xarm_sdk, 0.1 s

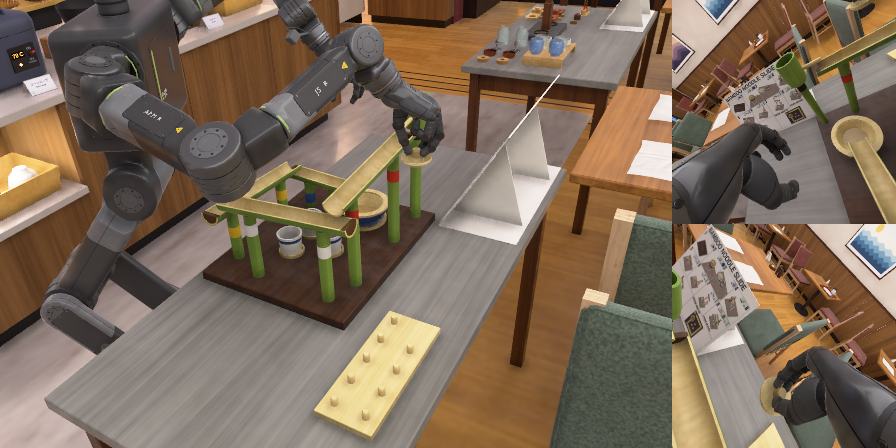R 587 -230 319, -1 0 -100, 100 2 -1, 10, tips 15 32 125, 24 56 125, 7 59 126, -10 43 56, -22 42 51. L 448 160 280, 0 0 -100, -97 24 0, 37, tips 15 -21 124, 24 -73 125, 6 -73 125, -10 -40 66, -21 -39 60. Base. Camera 478 -1227 801, -4 84 -54, 100 1 -6
right.set_servo_cartesian([586.8, -229.7, 319.1, -179.6, 0.0, 91.1])
right.set_gripper_position(92)
right.move_thumb(14.8, 32.0, 124.6)
right.move_index(24.1, 56.0, 125.4)
right.move_middle(6.6, 58.8, 125.7)
right.move_ring(-10.5, 42.5, 56.3)
right.move_little(-21.8, 42.1, 51.4)
left.set_servo_cartesian([447.8, 160.1, 279.9, 179.7, 0.1, -104.1])
left.set_gripper_position(326)
left.move_thumb(15.1, -20.9, 124.2)
left.move_index(23.8, -72.6, 125.3)
left.move_middle(6.4, -73.0, 125.3)
left.move_ring(-9.8, -40.3, 66.1)
left.move_little(-21.0, -39.2, 59.7)
base.move(0.0, 0.0, 0.0)

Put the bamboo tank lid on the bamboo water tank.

right.set_servo_cartesian([596.3, -162.4, 343.4, -179.6, 0.0, 92.2])
right.set_gripper_position(0)
right.move_thumb(15.1, 39.8, 122.4)
right.move_index(23.1, 52.2, 124.1)
right.move_middle(6.3, 53.8, 123.6)
right.move_ring(-10.6, 42.7, 56.0)
right.move_little(-21.9, 42.0, 51.8)
left.set_servo_cartesian([447.8, 160.1, 279.9, 179.8, 0.0, -104.1])
left.move_thumb(15.2, -20.8, 124.2)
left.move_index(23.5, -72.0, 125.3)
left.move_middle(6.6, -72.2, 125.2)
left.move_ring(-9.9, -40.2, 65.6)
left.move_little(-20.7, -39.3, 59.8)
base.move(0.0, 0.1, 0.0)
